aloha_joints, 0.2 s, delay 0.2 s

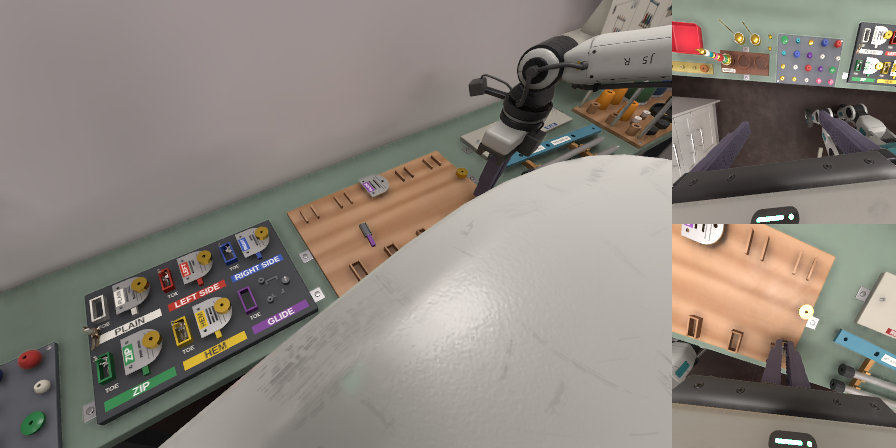R joints 52 106 -78 101 -85 64 -5, 268 -588 27, 0 0 -100, 0 -100 0, 8. L joints -1 120 14 105 122 -94 20, 357 421 304, 0 0 -100, 0 -100 0, 128. Torso joints 359. Base. Head -42 52. Camera 126 -50 511, 46 -41 -79, -67 -74 0
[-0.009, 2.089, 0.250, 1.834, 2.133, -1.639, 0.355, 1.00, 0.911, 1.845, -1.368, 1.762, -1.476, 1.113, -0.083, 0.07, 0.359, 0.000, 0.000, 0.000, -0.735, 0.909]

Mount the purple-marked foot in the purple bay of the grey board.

[-0.008, 2.088, 0.249, 1.834, 2.133, -1.640, 0.354, 1.00, 0.926, 1.876, -1.307, 1.798, -1.464, 1.186, -0.069, 0.05, 0.359, 0.000, 0.000, 0.000, -0.735, 0.909]
